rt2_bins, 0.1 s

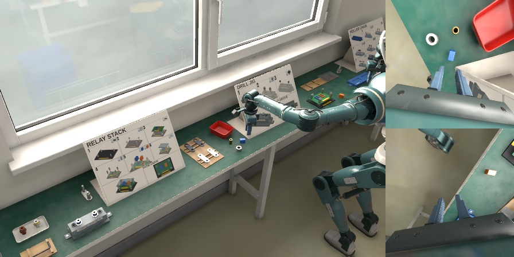R 301 -319 129, 1 0 -100, 72 70 0, 28. L 420 584 79, -1 0 -100, 85 -52 -1, 28. Base. Camera -602 1675 1229, 64 -46 -61, -58 -81 0

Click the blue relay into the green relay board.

0 128 128 128 128 128 128 191 129 129 126 128 128 128 190 128 128 128
